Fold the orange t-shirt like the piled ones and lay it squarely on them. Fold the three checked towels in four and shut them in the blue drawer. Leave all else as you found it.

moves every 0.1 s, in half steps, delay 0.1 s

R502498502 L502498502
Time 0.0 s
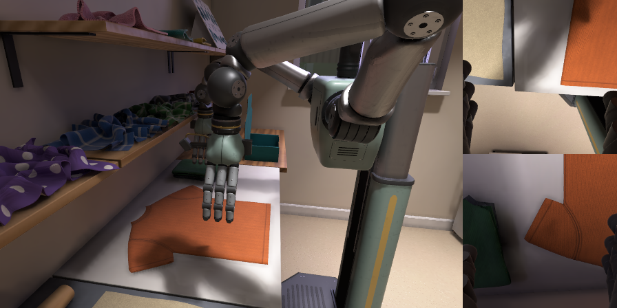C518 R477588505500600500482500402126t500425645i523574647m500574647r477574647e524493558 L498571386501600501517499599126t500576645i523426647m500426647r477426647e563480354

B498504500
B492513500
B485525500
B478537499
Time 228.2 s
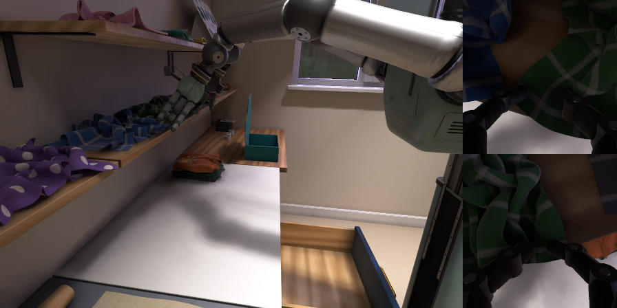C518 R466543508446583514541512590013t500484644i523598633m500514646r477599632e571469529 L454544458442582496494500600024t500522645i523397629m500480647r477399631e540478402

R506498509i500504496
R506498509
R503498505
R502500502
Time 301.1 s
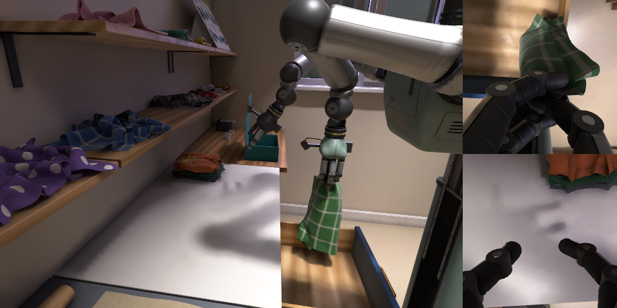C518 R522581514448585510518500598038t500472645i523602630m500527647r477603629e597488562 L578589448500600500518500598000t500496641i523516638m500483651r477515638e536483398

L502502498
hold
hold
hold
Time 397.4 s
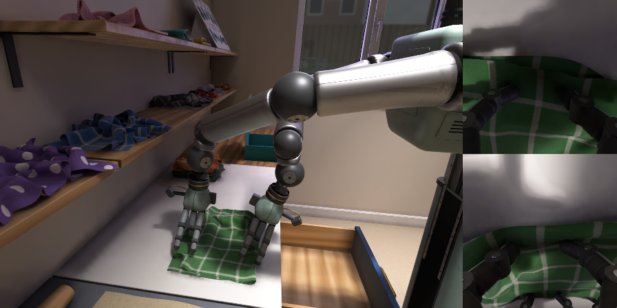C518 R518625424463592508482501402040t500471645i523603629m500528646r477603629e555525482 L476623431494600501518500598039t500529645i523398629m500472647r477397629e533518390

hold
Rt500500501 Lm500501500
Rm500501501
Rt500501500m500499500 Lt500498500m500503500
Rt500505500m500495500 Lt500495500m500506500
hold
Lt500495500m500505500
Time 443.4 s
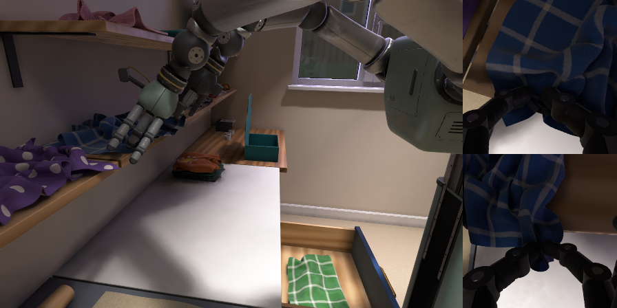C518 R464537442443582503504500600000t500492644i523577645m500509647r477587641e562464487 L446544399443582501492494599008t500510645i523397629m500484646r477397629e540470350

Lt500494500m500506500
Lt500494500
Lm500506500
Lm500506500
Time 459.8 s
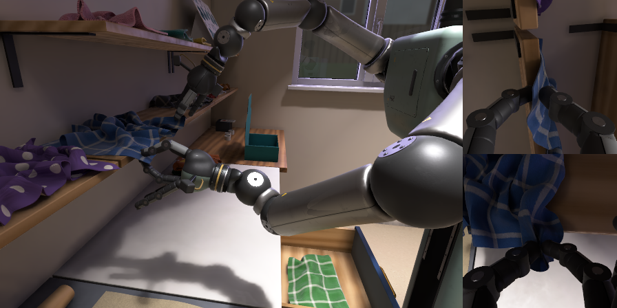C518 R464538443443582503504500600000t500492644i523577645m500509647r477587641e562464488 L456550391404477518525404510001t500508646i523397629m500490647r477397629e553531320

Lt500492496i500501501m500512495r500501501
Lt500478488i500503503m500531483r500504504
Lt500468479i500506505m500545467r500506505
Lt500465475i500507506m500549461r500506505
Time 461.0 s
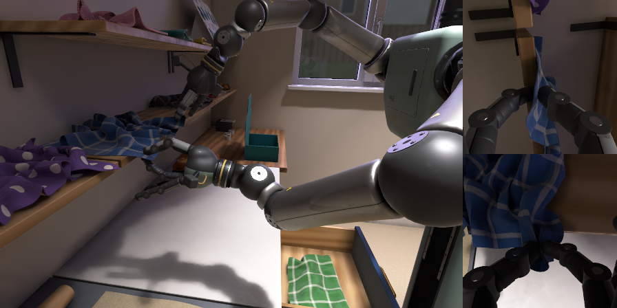C518 R464538443443582503504500600000t500492644i523577645m500509647r477587641e562464488 L457548391403482518521403513000t500506646i523411640m500490648r477412640e554529317

L522480505490498490500
L521478504490498490500r500504502
L519482504492500492500r500504502
L515486503493500495500r500504502
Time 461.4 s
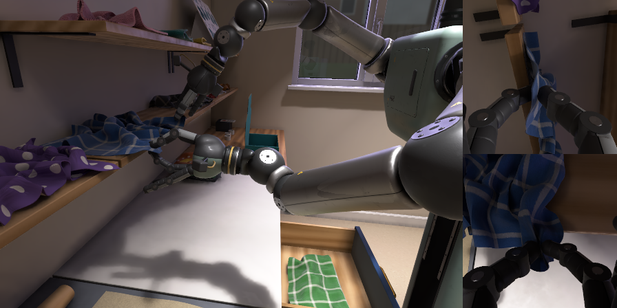C518 R464538443443582503504500600000t500492644i523577645m500509647r477587641e562464488 L461544391402490518514403520000t500506646i523413642m500489648r477417643e556525313

L511490502495500497500r500503501
L506492501r500503501
Lr500503501
hold
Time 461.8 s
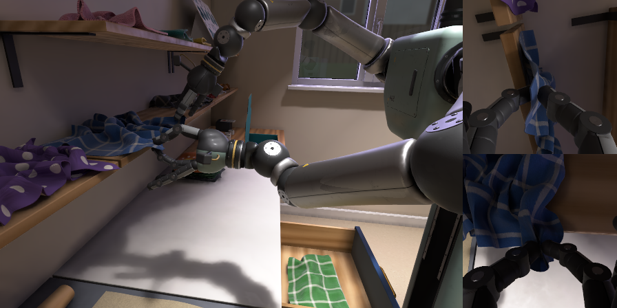C518 R464538443443582503504500600000t500492644i523577645m500509647r477587641e562464488 L463543391402493518511403523000t500506646i523414642m500489648r477421645e558522311

hold
R511498504 L509496502495500497500
R517496504 L513494503490500494500
R526496507500502500500 L517488502486502491500
R533496509 L521486502483502487500
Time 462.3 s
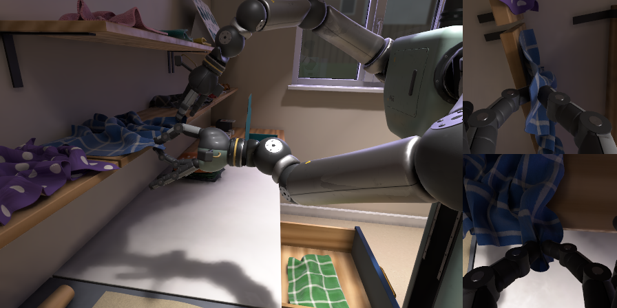C518 R465537443443582503504500600000t500492644i523577645m500509647r477587641e562463489 L464542391402495518509404526000t500506646i523414642m500489648r477422645e558521310

R539496512500502500500 L525486503481502486500m500549461
R542496513 L528486504478504484500
R540496514500502500500 L528484504478504484500
R540496514 L529484504478502484500
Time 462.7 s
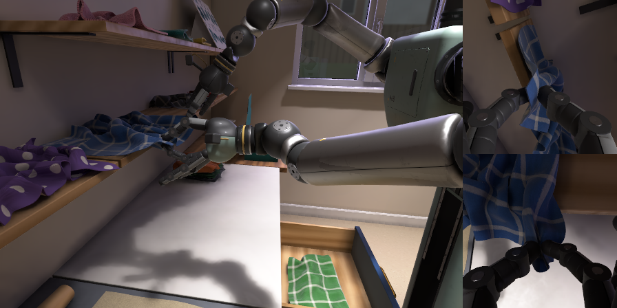C518 R473537445443582503505500600000t500492644i523577645m500509647r477587641e564460494 L468540392402509520500408539000t500506646i523414642m500489648r477422645e563515305

R540496514500502500500 L529486504476502485500
R540496514 L528486506476504485500e506464490
R540496514500502500500 L528488506478504484500e494464501
R538496516 L529490504478504484500e484468510
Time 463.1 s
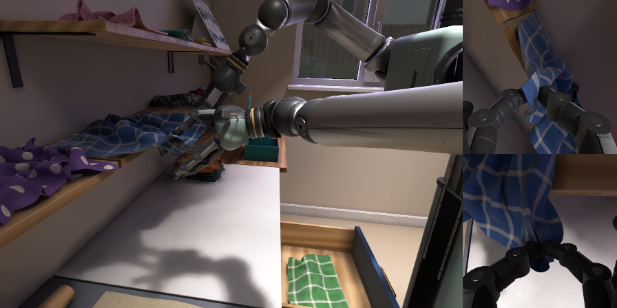C518 R481537447443582504507500600000t500492644i523577645m500509647r477587641e567457500 L474538392405523519490416554000t500506646i523414642m500489648r477422645e567508301

R539496518500502500500 L531492501479506486500
R539496518500504498500 L529490502479508486500
R539496518 L529492504481508486500
R539496518500502500500 L529492504481506486500
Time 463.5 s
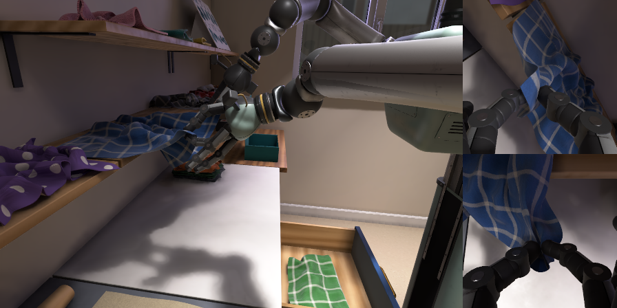C518 R489536451443582505509500600000t500492644i523577645m500509647r477587641e569454505 L480536393408536518485427567000t500506646i523414642m500489648r477422645e564502303

R537496520500504500500 L531492503481506486500
R537498520500504500500 L532492505481508486500
R537498520 L531494503481508486500
R537498520500502500500 L531494503482506485500e482464522
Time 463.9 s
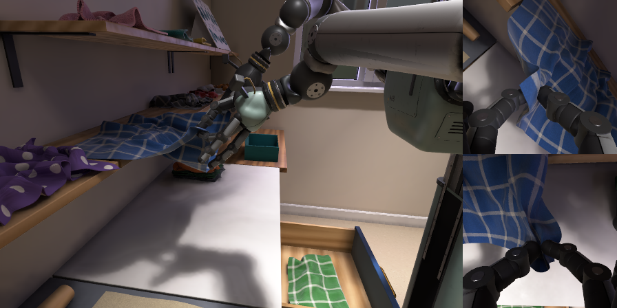C518 R497536455443582507511500599000t500492644i523577645m500509647r477587641e572452510 L487535393414548517481439577000t500506646i523414642m500489648r477422645e560496307

R537498520500504500500 L532494505482506485500e486454521
R537498519 L531496503483508487500e495456515
R539498520500504500500 L531498503485508489500e500460510
R539498518 L531498503487508488500e504458509
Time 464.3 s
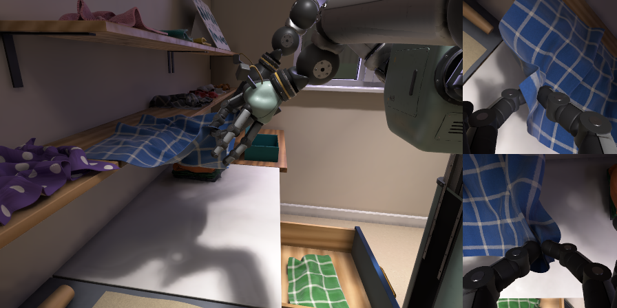C518 R504536459443582508513500599000t500492644i523577645m500509647r477587641e575451515 L493535393420558515480451585000t500506646i523414642m500489648r477422645e557487311

R537498519500502500500 L531498503487508488500e504460509
R537500520500504500500 L532496505488508490500e504462509
R537500520 L532496505488508490500e506458511
R537500519500502500500 L532498505489508488500e508462510
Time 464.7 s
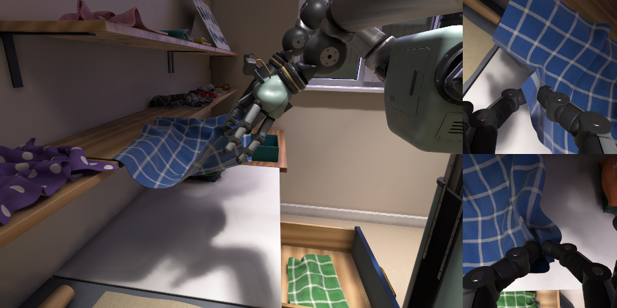C518 R512536463443582509516500599000t500492644i523577645m500509647r477587641e579449519 L500535393426566514482461590000t500505645i523414642m500489648r477422645e559478313

R535500519500502500500 L529498504489508488500e508468508
R530500516500504500500 L525496503490508492500e504476509
R525500511 L519496504492506493500e502480510
R518500508 L515498501495504495500e506482507
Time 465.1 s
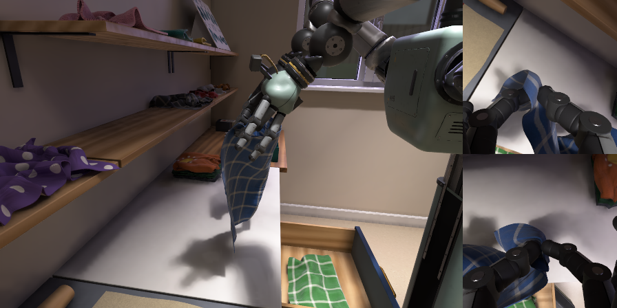C518 R519536467443582510518500598000t500492644i523577645m500509647r477587641e582448522 L506535394432572513485469594000t500505645i523414642m500489648r477422645e561471315

R511500506 L508498500
hold
hold
hold
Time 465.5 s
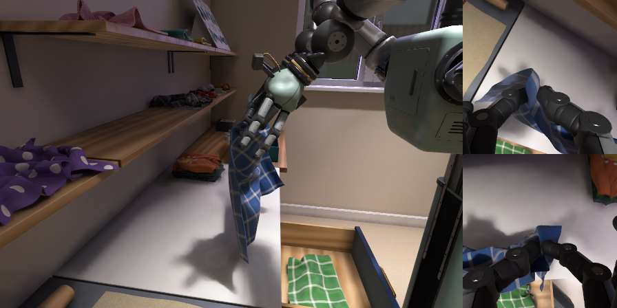C518 R521536468443582510518500598000t500492644i523577645m500509647r477587641e583448523 L508534394434574512486472595000t500505645i523414642m500489648r477422645e562468315

hold
hold
hold
hold
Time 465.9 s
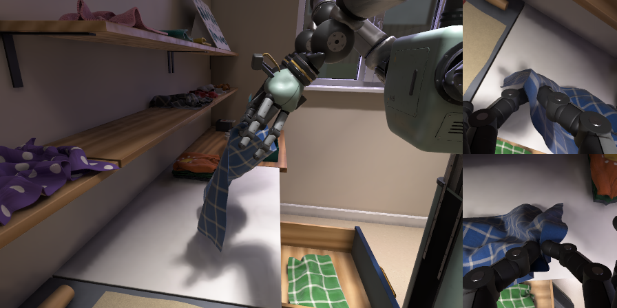C518 R521536468444582510518500598000t500492644i523577645m500509647r477587641e583448523 L508534394434574512486472595000t500505645i523414642m500489648r477422645e562468315

hold
hold
hold
hold
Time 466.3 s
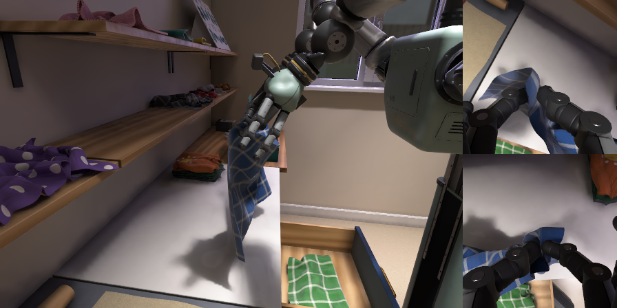C518 R521536468443582510518500598000t500492644i523577645m500509647r477587641e583448523 L508534394434574512486472595000t500505645i523414642m500489648r477422645e562468315

hold
hold
hold
hold
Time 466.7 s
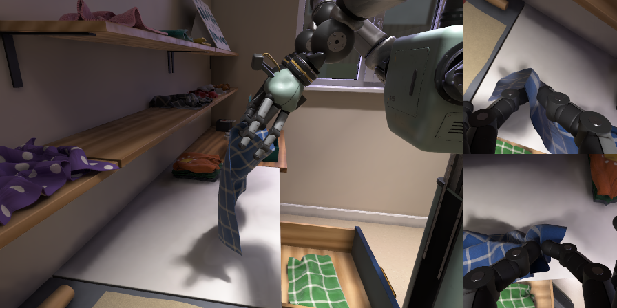C518 R521536468443582510518500598000t500492644i523577645m500509647r477587641e582448523 L508534394434574512486472595000t500505645i523414642m500489648r477422645e562468315

hold
hold
hold
hold
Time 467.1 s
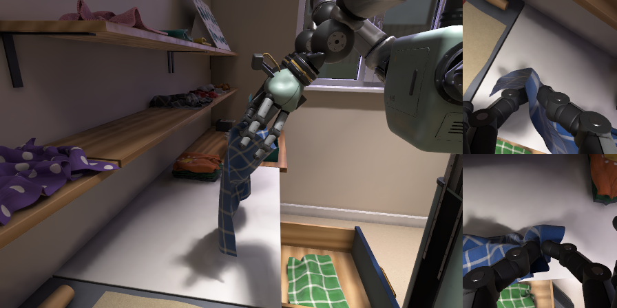C518 R521536468443582510518500598000t500492644i523577645m500509647r477587641e582448523 L508534394434574512486472595000t500505645i523414642m500489648r477422645e562468315

hold
hold
hold
hold
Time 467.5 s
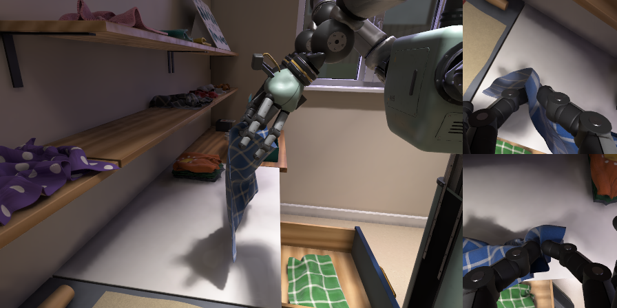C518 R521536468443582510518500598000t500492644i523577645m500509647r477587641e582448523 L508534394434574512486472595000t500505645i523414642m500489648r477422645e562468315

hold
hold
hold
hold
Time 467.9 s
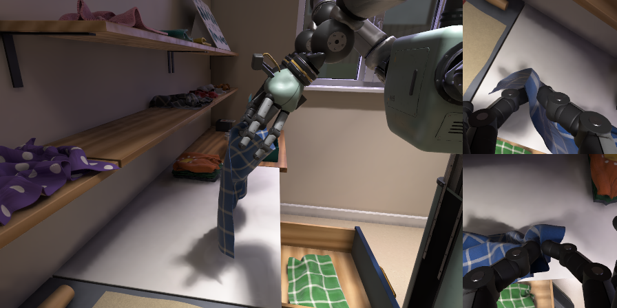C518 R521536468443582510518500598000t500492644i523577645m500509647r477587641e582448523 L508534394434574512486472595000t500505645i523414642m500489648r477422645e562468315

hold
hold
hold
hold
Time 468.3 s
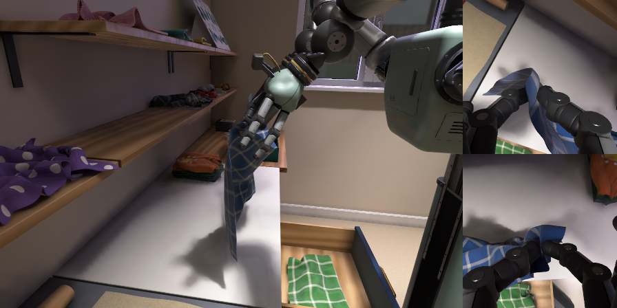C518 R521536468443582510518500598000t500492644i523577645m500509647r477587641e583448523 L508534394434574512486472595000t500505645i523414642m500489648r477422645e562468315

hold
hold
hold
hold
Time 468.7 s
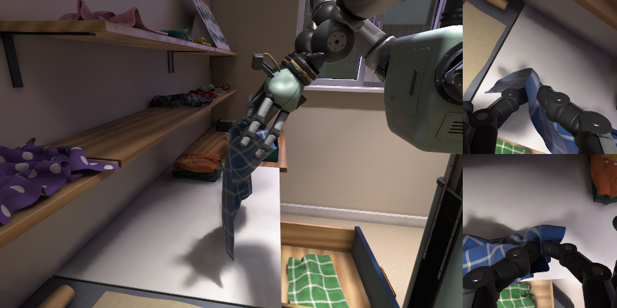C518 R521536468443582510518500598000t500492644i523577645m500509647r477587641e583448523 L508534394434574512486472595000t500505645i523414642m500489648r477422645e562468315

hold
hold
hold
hold
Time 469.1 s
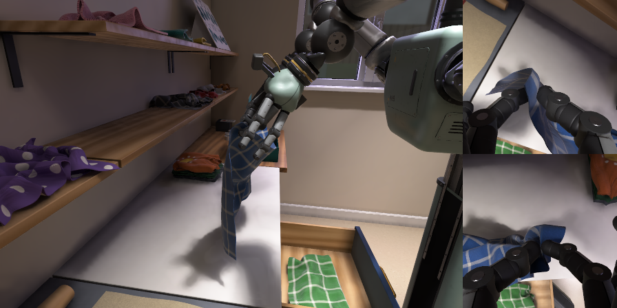C518 R521536468443582510518500598000t500492644i523577645m500509647r477587641e582448523 L508534394434574512486472595000t500505645i523414642m500489648r477422645e562468315

hold
hold
hold
hold
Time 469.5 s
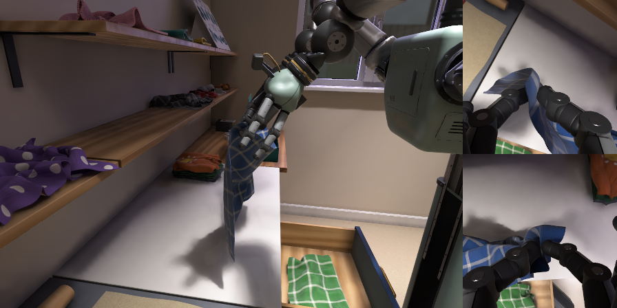C518 R521536468443582510518500598000t500492644i523577645m500509647r477587641e582448523 L508534394434574512486472595000t500505645i523414642m500489648r477422645e562468315

hold
hold
hold
hold
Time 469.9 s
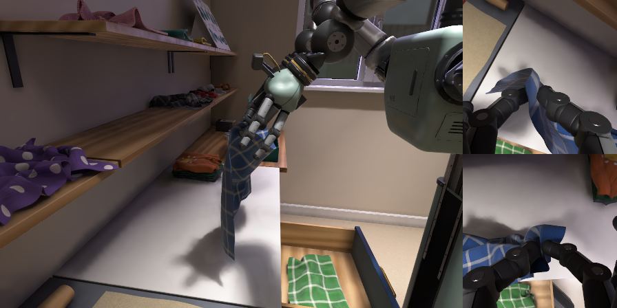C518 R521536468443582510518500598000t500492644i523577645m500509647r477587641e582448523 L508534394434574512486472595000t500505645i523414642m500489648r477422645e562468315

hold
hold
hold
hold
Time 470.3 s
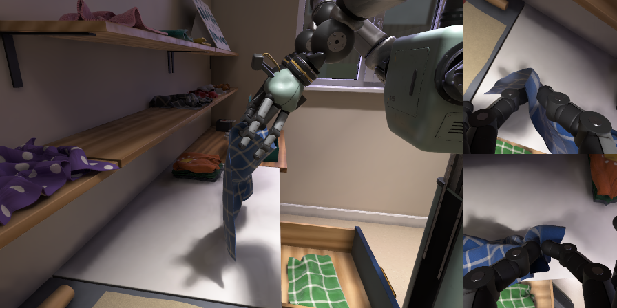C518 R521536468443582510518500598000t500492644i523577645m500509647r477587641e583448523 L508534394434574512486472595000t500505645i523414642m500489648r477422645e562468315

hold
hold
hold
hold
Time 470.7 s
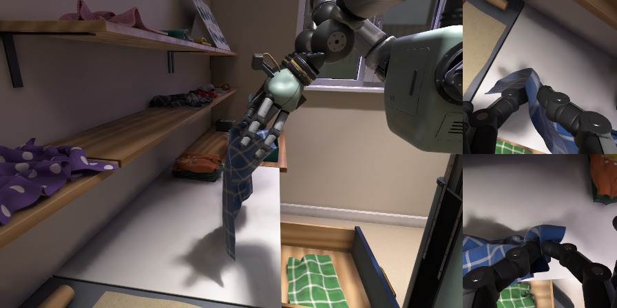C518 R521536468443582510518500598000t500492644i523577645m500509647r477587641e582448523 L508534394434574512486472595000t500505645i523414642m500489648r477422645e562468315

hold
hold
hold
R505500505 L504500499498500498500
R506504507500500498500 L505502497e502494502
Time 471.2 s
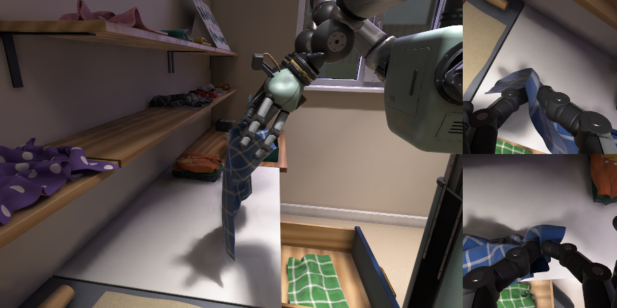C518 R521536468443582510518500598000t500492644i523577645m500509647r477587641e582448523 L508534394434574512486472595000t500505645i523414642m500489648r477422645e562468315

R508506510 L507506496497502497500e506492499
R511508514499500496500 L507508494497502495500e507492496
R514510517499500496500 L506508490497502495500e509496494
R514512519499500496500 L508508488498502492500e510500492
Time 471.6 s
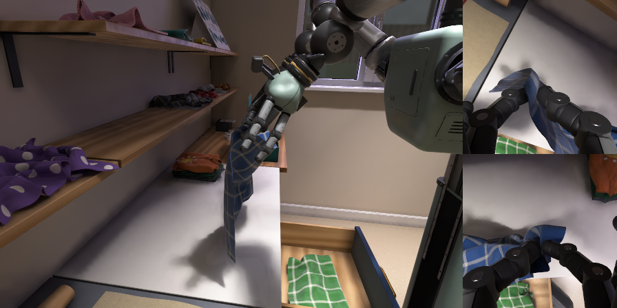C518 R522538469445583510518500598000t500492644i523577645m500509647r477587641e583449525 L508536393436576511486474595000t500505645i523414642m500489648r477422645e563467315

R514510517499500496500 L508508488498502492500e509498496
R514510517499500496500 L510510488496502493500e507496496
R514510519499500496500 L508510490496502493500e503500497
R514510519499500496500 L508510490496502493500
